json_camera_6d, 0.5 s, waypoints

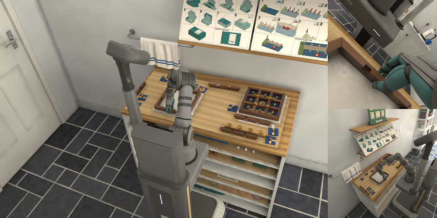R 44 8 1880, 11 70 70, -44 67 -60, 15, tips 12 23 105, 18 51 106, 3 52 105. Base. Camera 1341, -11 -72 -68
{"arm": {"position": [0.044, 0.008, 1.880], "rotation": [0.893, 0.243, -0.380, -0.438, 0.669, -0.601], "gripper": 0.015, "thumb": [0.012, 0.023, 0.105], "index": [0.018, 0.051, 0.106], "middle": [0.003, 0.052, 0.105]}, "base": [0.000, 0.000, 0.000]}

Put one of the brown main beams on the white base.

{"arm": {"position": [0.035, -0.019, 1.863], "rotation": [0.885, 0.254, -0.391, -0.453, 0.664, -0.594], "gripper": 0.026, "thumb": [0.012, 0.020, 0.105], "index": [0.018, 0.058, 0.106], "middle": [0.003, 0.058, 0.105]}, "base": [0.000, 0.000, 0.000]}
